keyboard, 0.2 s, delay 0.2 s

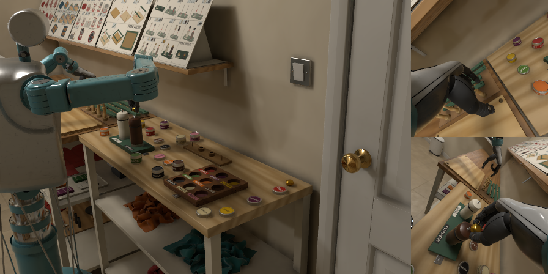R -306 470 1688, 0 100 1, -46 -1 89, 18, tips 15 29 124, 24 62 125, 7 63 125. L -574 483 2016, 6 100 -8, -77 0 -64, 43, tips 15 -7 125, 15 -86 125, 6 -44 74. Base. Camera 656, -1 34 94, 100 4 0

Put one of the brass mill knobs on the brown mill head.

R> a1 w1 x15
